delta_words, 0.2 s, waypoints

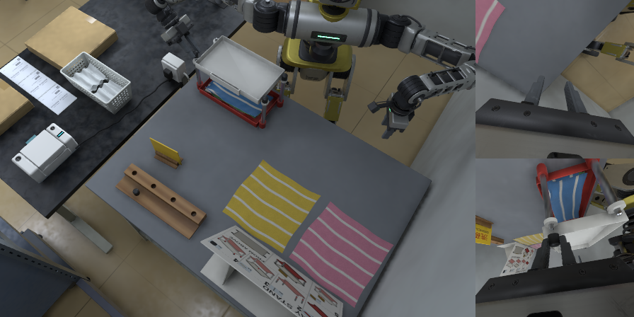R -165 1030 958, 58 70 -43, 60 0 80, 21. L 474 1023 622, 0 100 0, 16 0 99, 41. Base. Camera 1236, -1 89 45, 100 1 0

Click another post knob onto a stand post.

R down 3 close 20 L right 0 B500500500
